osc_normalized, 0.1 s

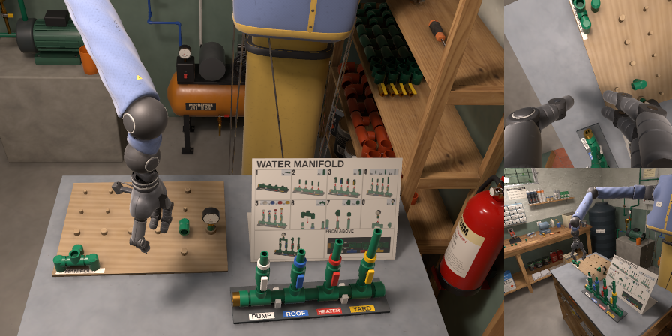R 872 -313 1030, -1 0 -100, -96 26 1, 48, tips 0 -36 177, 15 35 178, -15 35 178. Base. Camera 1747 -44 2092, -73 -3 -68, -8 100 5

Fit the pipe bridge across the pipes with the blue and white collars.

[-0.013, -0.131, -0.050, 0.005, 0.000, 0.073, 0.37, 0.000, 0.000, 0.000, 0.000, 0.000, 0.000, 0.000, 0.000, 0.000, 0.000, 0.000, 0.000]
